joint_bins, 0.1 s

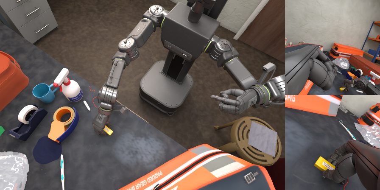R joints 87 1 -66 28 58 -58 30, 758 -46 13, 4 18 -98, 100 0 4, 18, tips 15 18 105, 18 48 106, 5 48 105, -10 48 101, -23 44 91. L joints 87 60 -32 92 100 -66 56, 525 254 371, 20 -88 -43, -96 -9 -26, 0, tips 18 -37 68, 14 -40 104, 5 -37 63, -9 -34 56, -19 -32 51. Torso joints 447. Camera 862 158 819, -41 -19 -89, -56 82 9

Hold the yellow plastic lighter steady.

129 129 128 129 128 127 129 10 128 128 128 128 128 128 128 128 128 128 128 128 128 128 128 128 128 128 128 128 128 128 0 128 128 128 128 128 128 128 128 128 128 128 128 128 128 128 128
